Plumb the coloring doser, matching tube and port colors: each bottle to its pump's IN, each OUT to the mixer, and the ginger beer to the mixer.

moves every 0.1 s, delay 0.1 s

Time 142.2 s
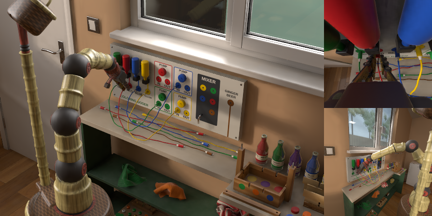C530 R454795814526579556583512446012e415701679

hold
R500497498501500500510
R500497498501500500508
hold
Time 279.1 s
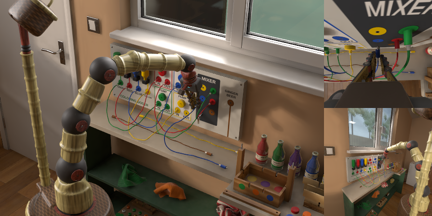C530 R544782745520593529582500443013e445699666

R504494506
R502495503
R503495502
R504495503
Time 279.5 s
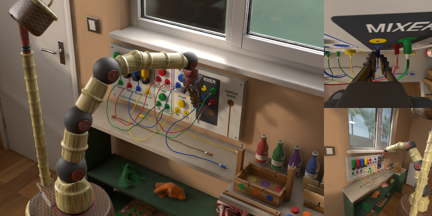C530 R546781747520593529582500443013e447700668

R502495501503500498500
R500492500505500497500
R500489499506500496500
R500489499507500495500
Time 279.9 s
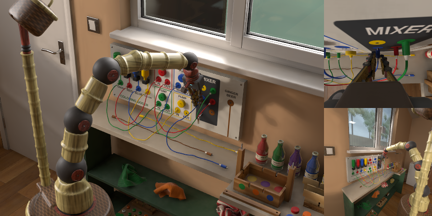C530 R546780747522592533582500443013e445699666

R500491500506500495500
R500493500505500496500
R501497499
R501499499
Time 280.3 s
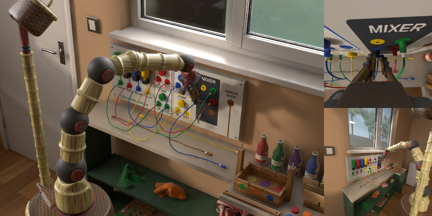C530 R546778747527588539582500443013e441697663

hold
hold
hold
hold
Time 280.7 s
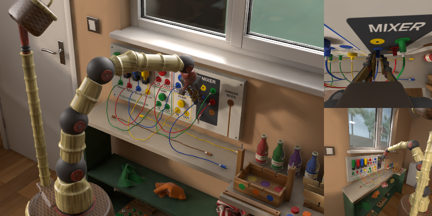C530 R546778747527588540582500443013e441697663

hold
R501499500501500500493
R501499500501500500493
R501499500500500499493
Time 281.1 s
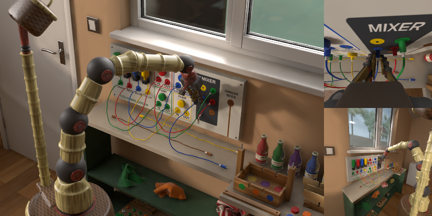C530 R546778747527587540582501443013e442698663

hold
hold
hold
R501499500501501500500
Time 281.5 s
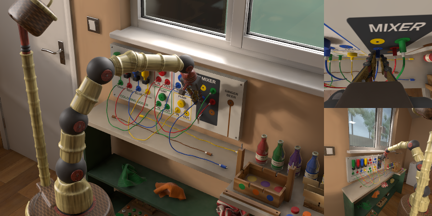C530 R546778747528588540583500444012e441698663

hold
R501499500502499499500
R502500500505498498500e501497498
R502500500505498497500
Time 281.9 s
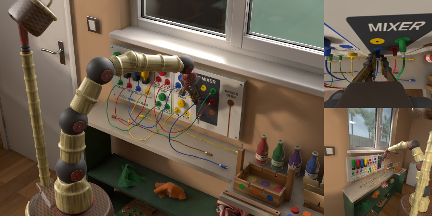C530 R546778747528586543583501445012e441697662

R503499502502500497500
R504498504499501497500
R505498506
R506498508500500497500
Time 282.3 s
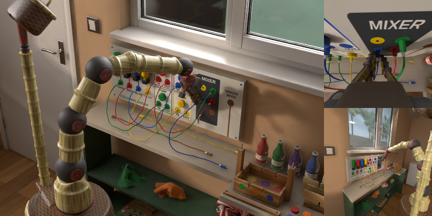C530 R547778747530585543583499445012e441697662

R507499510500500496500
R508499511500500495500
R508499511500500494500
R509499512500500494500
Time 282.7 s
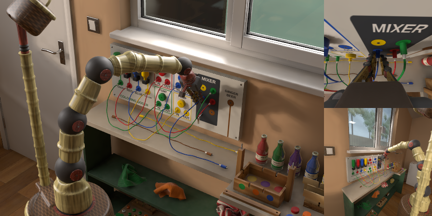C530 R547778748533585541584494445012e441697664

R509499512500500494500
R507499510501500494500
R504499505
R502499502
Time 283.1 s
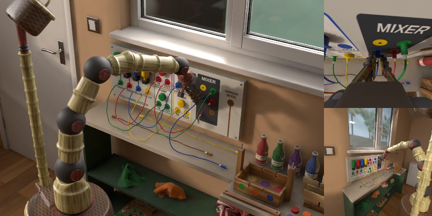C530 R547778748538584540583489446012e439696663

R501499500
hold
hold
R500499501500500499510
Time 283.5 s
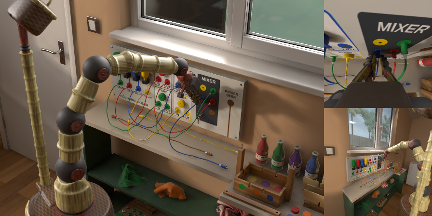C530 R547779748538583540583488446012e438696662

R500499500500500499508
hold
R501499500
hold
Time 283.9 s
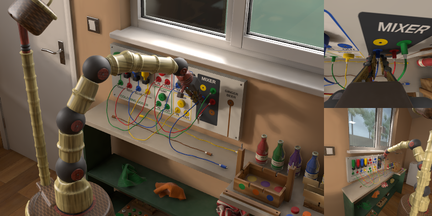C530 R547778749539583540583488446014e438696662

hold
hold
hold
R496495495
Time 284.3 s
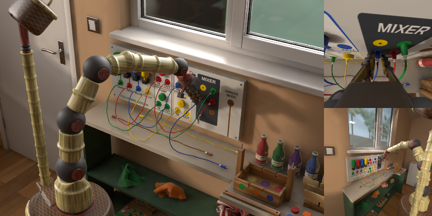C530 R548779749539583540583488446020e438696662

R491488488
R487478478500503501500
R487469470499507503500
R492464468498511504500
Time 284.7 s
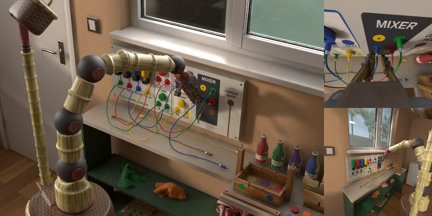C530 R543771741539584538581489442020e431693656

R500463469498514506500
R510470471497517507500
R520480472497518508500
R527493474498518508500
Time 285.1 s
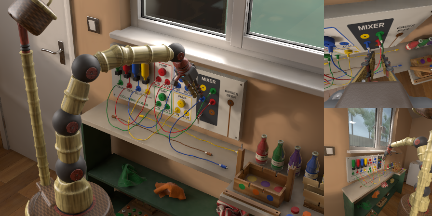C530 R546758729539588526566493425020e431691655

R532504476499518507500
R533514481500518507500
R531523485502518507500
R529529488503518507500
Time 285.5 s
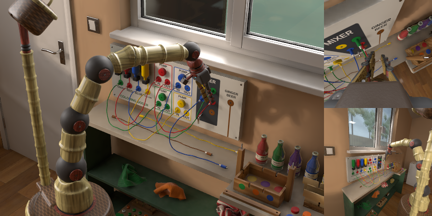C530 R560764721534593517544500410020e444696660

R528530489503518507500
R528530489503518506500
R528531489503517506500
R528530490503517506500
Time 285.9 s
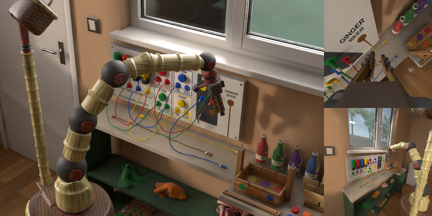C530 R573778717528595513518508402020e458703664

R529530490503518507500
R528530489503518507500
R528531489503517506500
R528529489503517506500
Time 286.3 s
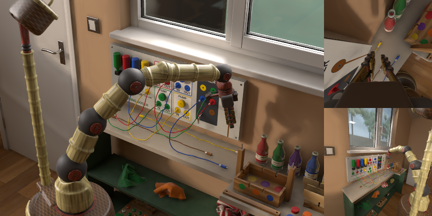C530 R586792712520597510491512401020e474714667

R528529490503517506500
R526531491503517506500
R523533493504517506500
R518533496504517505500
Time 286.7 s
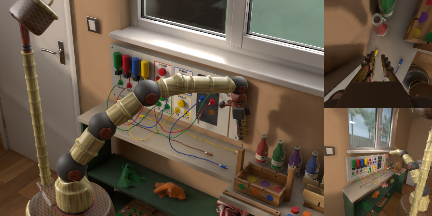C530 R597806709513599510464514408020e489728668

R512533500505516504500
R507528502504513503500
R503520502503510501500
R500512502502506500500
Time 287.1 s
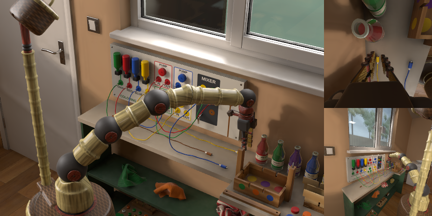C530 R602819709510599514446517418020e495736668

hold
R499499500
hold
hold
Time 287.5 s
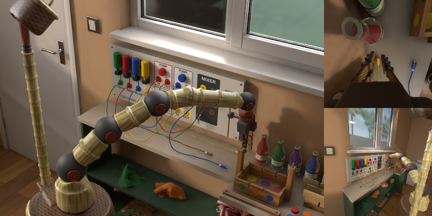C530 R602821709510598514444517419020e495736668

hold
R498497500
R497496501
hold
hold
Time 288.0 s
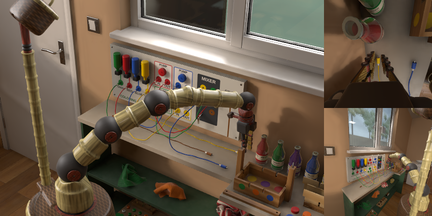C530 R602820710510598514444518419020e495736668

hold
R491502505501500500500
R484506511
R479509516
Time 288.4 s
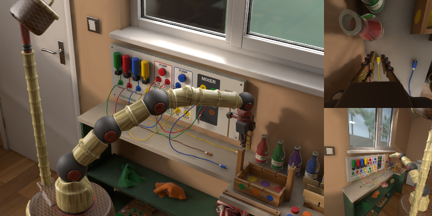C530 R599822712510598515444518419020e493734669

R479511517501499499500
R486513513
R493513506
R497511502499500501500
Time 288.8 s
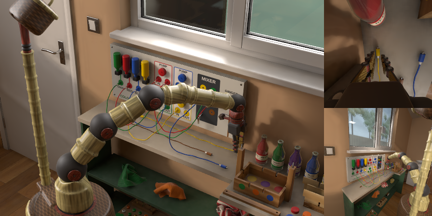C530 R593828717511598516445519419020e490732671

R498508499498501502500
R497502498497501502500
R496499497497501502500
R496499496497501502500
